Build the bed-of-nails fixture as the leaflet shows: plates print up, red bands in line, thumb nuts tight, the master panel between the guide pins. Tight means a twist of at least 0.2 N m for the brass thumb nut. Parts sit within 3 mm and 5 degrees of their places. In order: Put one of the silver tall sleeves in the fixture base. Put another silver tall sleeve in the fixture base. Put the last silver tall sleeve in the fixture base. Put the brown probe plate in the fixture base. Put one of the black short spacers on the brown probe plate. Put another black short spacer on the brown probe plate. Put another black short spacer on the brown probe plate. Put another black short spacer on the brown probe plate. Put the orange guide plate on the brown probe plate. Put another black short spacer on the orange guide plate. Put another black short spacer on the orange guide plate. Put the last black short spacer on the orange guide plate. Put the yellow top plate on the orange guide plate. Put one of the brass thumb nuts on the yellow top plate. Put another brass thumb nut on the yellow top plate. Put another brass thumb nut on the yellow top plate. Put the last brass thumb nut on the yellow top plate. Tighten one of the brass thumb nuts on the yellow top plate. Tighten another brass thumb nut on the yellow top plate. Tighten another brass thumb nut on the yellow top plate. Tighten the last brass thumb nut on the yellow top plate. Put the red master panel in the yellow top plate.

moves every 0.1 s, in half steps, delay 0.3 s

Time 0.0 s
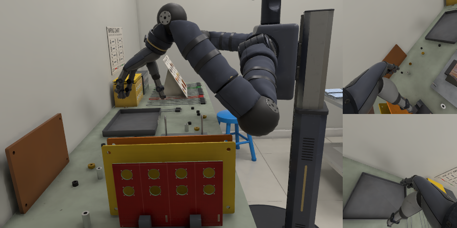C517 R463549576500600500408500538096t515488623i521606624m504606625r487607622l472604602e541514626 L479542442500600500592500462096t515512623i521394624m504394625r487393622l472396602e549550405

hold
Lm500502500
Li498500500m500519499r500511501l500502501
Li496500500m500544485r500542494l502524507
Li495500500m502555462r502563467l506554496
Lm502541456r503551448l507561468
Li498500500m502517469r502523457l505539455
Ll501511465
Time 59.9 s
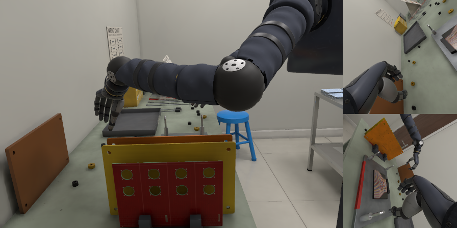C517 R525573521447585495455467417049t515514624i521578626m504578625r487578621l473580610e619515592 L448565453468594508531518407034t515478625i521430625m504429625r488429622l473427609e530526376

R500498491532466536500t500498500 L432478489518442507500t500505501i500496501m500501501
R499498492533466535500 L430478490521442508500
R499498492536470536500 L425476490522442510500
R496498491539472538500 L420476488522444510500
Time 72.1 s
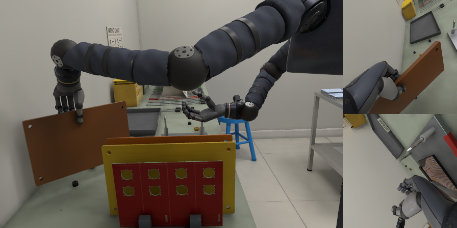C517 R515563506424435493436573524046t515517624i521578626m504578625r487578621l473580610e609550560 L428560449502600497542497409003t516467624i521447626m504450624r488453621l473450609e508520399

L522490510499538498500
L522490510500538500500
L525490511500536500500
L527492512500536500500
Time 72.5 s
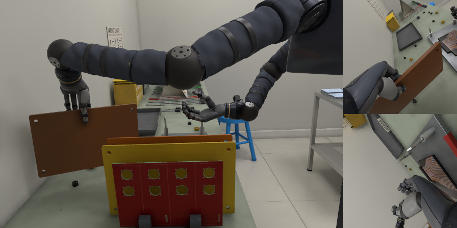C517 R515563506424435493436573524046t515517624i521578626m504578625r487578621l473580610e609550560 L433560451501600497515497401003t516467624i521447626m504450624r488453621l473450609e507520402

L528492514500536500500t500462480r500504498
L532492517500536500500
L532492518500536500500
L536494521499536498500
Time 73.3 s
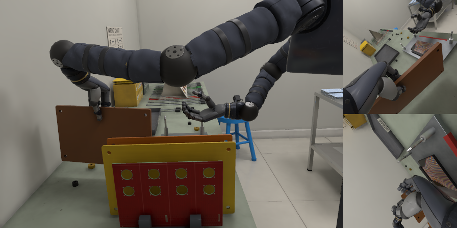C517 R515563506424435493436573524046t515517624i521578626m504578625r487578621l473580610e609550560 L444561457500600497460498408003t516467624i521448625m504450624r487453621l473450609e504520410

L527506516500526500500t500462480r500504498
L517512510500514500500
L510514502
L504510500r501505497
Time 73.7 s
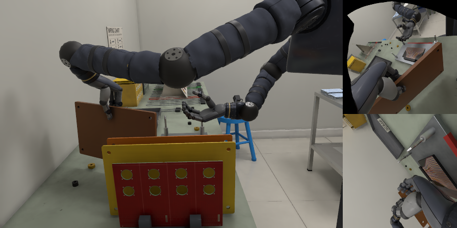C517 R515563506424435493436573524046t515517624i521578626m504578625r487578621l473580610e609550560 L452562462499600498437498422003t516467624i521448625m504450624r488453621l473450609e504521413

L503504501498500501500
hold
hold
L504490498500500500500
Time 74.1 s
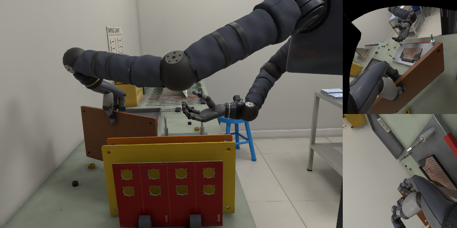C517 R515563506424435493436573524046t515517624i521578626m504578625r487578621l473580610e609550560 L453567463499600498435498424003t516467624i521448625m504450624r487453621l473450609e504523414

L504490498
hold
hold
L503490503
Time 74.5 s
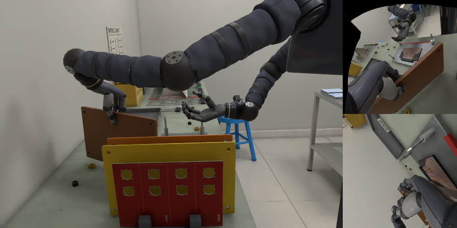C517 R515563506424435493436573524046t515517624i521578626m504578625r487578621l473580610e609550560 L453567463499600497434497425003t516467624i521448625m504450624r487453621l473450609e504523414

hold
hold
hold
L503496501
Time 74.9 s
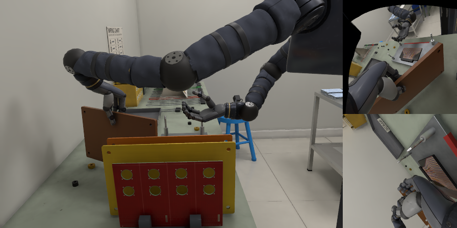C517 R515563506424435493436573524046t515517624i521578626m504578625r487578621l473580610e609550560 L453567463499600498434497425003t516467624i521448625m504450624r487453621l473450609e504523414

L503502501
L504504500
L504504500
L502504499
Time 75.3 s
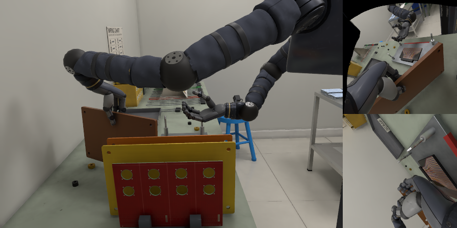C517 R515563506424435493436573524046t515517624i521578626m504578625r487578621l473580610e609550560 L453568463499600498434498425003t516467624i521448625m504450624r487453621l473450609e504523414

L502504499
hold
hold
hold
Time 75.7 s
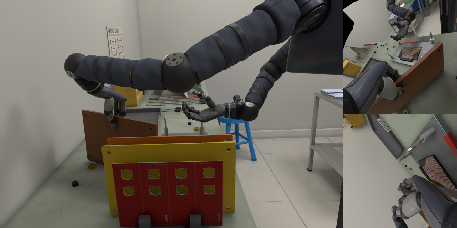C517 R515563506424435493436573524046t515517624i521578626m504578625r487578621l473580610e609550560 L453571463499600498434498425003t515467624i521448625m504450624r487453621l473450609e505524414

L502492499t500462481i497529483
L501494497
L501494497
L501498497t499470488i498522488m501507496r501504498
L502498499t499489497i499508497m500502499r501501499
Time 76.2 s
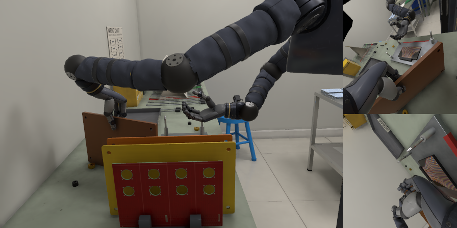C517 R515563506424435493436573524046t515517624i521578626m504578625r487578621l473580610e609550560 L453571463499600497434498425003t515467624i521448625m504450624r487453621l473450609e505525415

Lt500501500i500499500m500499500r500499500l500499500
Lt500501499i500497500m500498500r500497500l500497500
Lt500502499i500497500m500497500r499496500l500496500
Lt500503499i500496500m500496500r500495500l500495500
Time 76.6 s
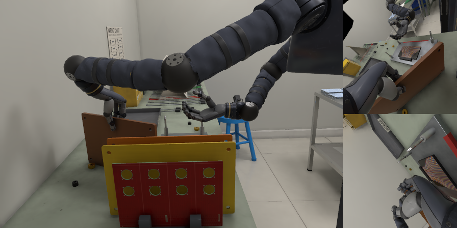C517 R516563506424435493436573524046t515517624i521578626m504578625r487578621l473580610e609550560 L453571462499600498434498425005t515469624i521448625m504450624r487453621l473450609e505525415

Lt500507500i500488500m500487501r500487500l500486500
Lt500505501m500488501l500488500
Lt500501501m500491501r500489501l500492500
Lt500497500r500493501l500494500
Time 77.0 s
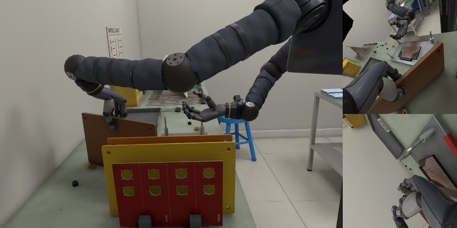C517 R516563506424435493436573524046t515517624i521578626m504578625r487578621l473580610e609550560 L453571462499600497434497425011t515472624i521444625m504447624r487448620l473446609e505525415

Lt500497500
L499500498m500499500
L498500496
L498500496
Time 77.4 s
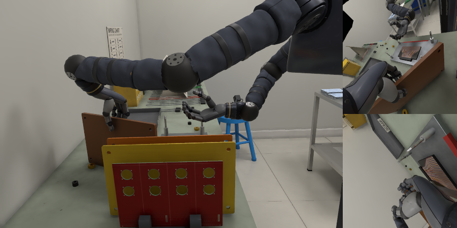C517 R516563506424435493436573524046t515517624i521578626m504578625r487578621l473580610e609550560 L453571462499600497434497425026t515475624i521433625m504435625r487435621l473434609e505525415

L498500496
L498498496
L499498498
hold
